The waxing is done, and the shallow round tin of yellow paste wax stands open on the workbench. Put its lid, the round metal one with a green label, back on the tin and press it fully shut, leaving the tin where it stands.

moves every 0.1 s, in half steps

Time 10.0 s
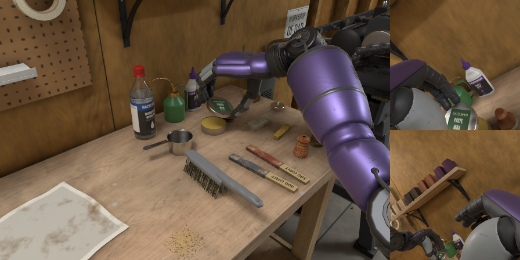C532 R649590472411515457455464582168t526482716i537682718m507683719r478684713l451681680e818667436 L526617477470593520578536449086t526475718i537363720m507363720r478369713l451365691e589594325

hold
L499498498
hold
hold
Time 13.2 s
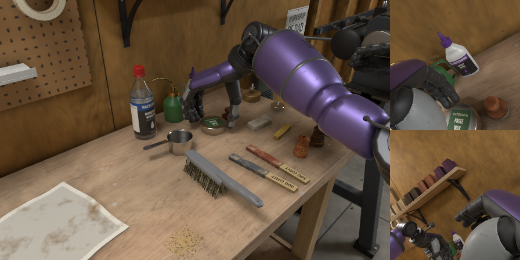C532 R649590472411515457455464581168t526482716i537682718m507683719r478684713l451681680e818667436 L519634481499600500584501445095t526479718i537358720m507357720r478358713l451354691e598578348

L503490497t500497500i500501500m500501500r500503500l501504500
L503484497t500493500i500503500m500502500
L503484497t500492500i500507500m500508500r500507500l500506500
L503492497t500499500i500501500m500501500r500504500
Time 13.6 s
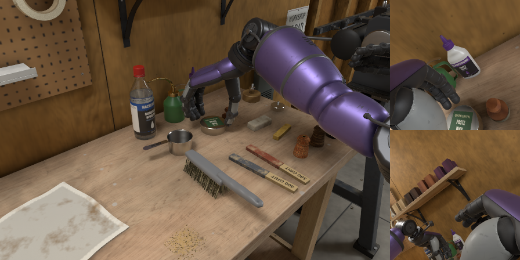C532 R649590472411515457455464581168t526482716i537682718m507683719r478684713l451681680e818667436 L519632481499600500584501445084t526472718i537362720m507362720r478363713l452359691e598577348

L503500497t500495499i500504499m500503499r500505500l500505500
Lt500497500i500505500m500506500r500504500l500505500
Li500505500m500505500r500504500
Lt500497500i500504500m500505500
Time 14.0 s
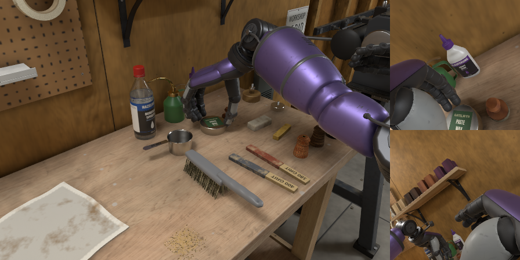C532 R649590472411515457455464581168t526482716i537682718m507683719r478684713l451681680e818667436 L519633481499600500584501445077t526470718i537367719m507367720r478367713l452364691e598577348

Lt500496500m500500499
Lt500491499i500504500m500502499
Lt500499500i500501500m500501500
L503502497t500497499i500502500m500502500
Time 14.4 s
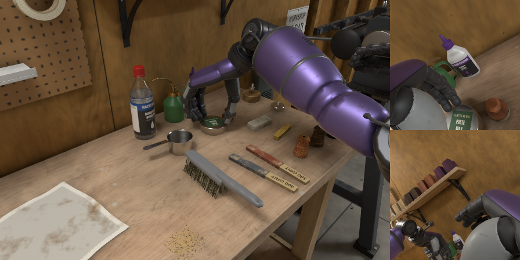C532 R649590472411515457455464581168t526482716i537682718m507683719r478684713l451681680e818667436 L519632481499600500584501445069t526465717i537370719m507368719r478368713l452364691e598577348

L503508497t500503500i500499500m500501500
L503514497t500503500
L503518497t500504501
L505524494m500500501
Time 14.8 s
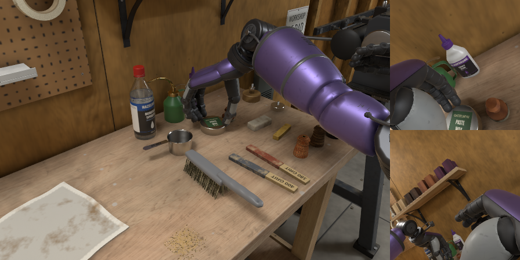C532 R649590472411515457455464581168t526482716i537682718m507683719r478684713l451681680e818667436 L519633481499600500584500445070t526466717i537369719m507369718r478368713l452364691e599577349

L505528494t500504501
L505532494
L505538494
L505544494t501504501m500499501
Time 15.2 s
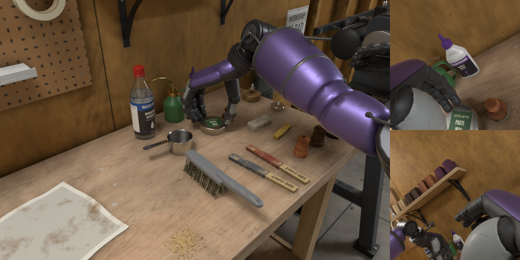C532 R649590471411515457455464581168t526482716i537682718m507683719r478684713l451681680e818667436 L519633481499600500584500445071t525466717i537369719m507370719r478368713l452364691e599577350

L505550494
R498500501 L504554493502500499500t501504502
L504558493t502505502m500498502
hold
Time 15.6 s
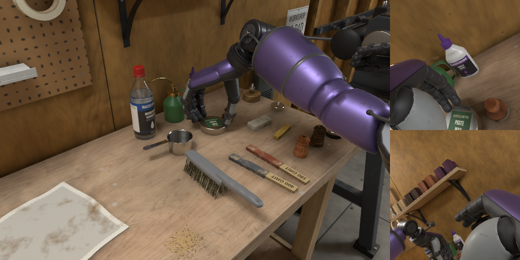C532 R649590471411515457455464581168t526482716i537682718m507683719r478684713l451681680e818667436 L519634481501600500583499445071t525466717i537368719m507368719r478368713l452364691e600576351

Li500501501
Lt503506502
Lm501501501
L503554491t504510502i501499500m501498501r500496500l500496500
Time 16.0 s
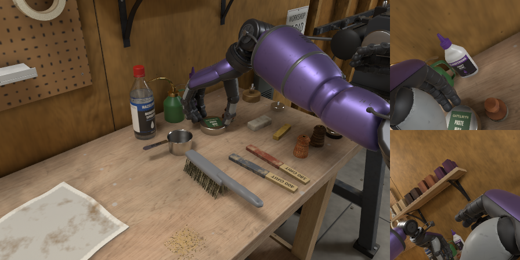C532 R649590471411515457455464581168t526482716i537682718m507683719r478684713l451681680e818667436 L519634481501600499583498445072t525466718i537367720m507367720r478368713l452364691e600575351

L503530491t505521501i501489499m501488500r500488500l500488500
L503506491t505530500i500481499m500485500r500483500l501486501
L504498493t504533499i500482499m500483499
L505486494t502513499i499498500m500499499r500499500l500499500
